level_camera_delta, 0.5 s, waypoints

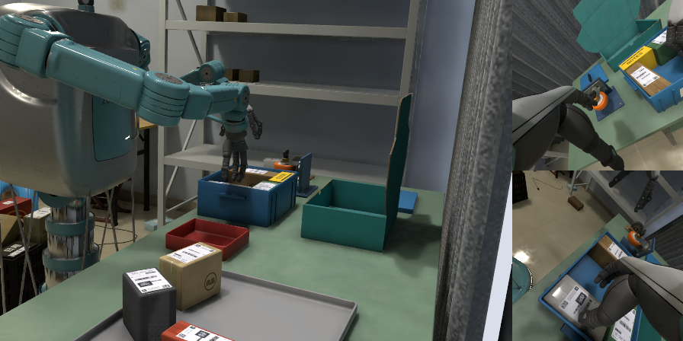R -51 321 1297, -11 96 -25, 34 27 90, 60, tips 16 9 124, 21 84 125, 4 84 125. L -40 258 1609, 0 100 0, -98 0 20, 96, tips 15 12 123, 21 -106 124, 4 -106 125. Base. Camera 1229, 1 23 97, 100 -5 0

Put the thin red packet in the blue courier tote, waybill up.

R500428502500500500499t499500500i500500500m500501500 L500500500 B500500500
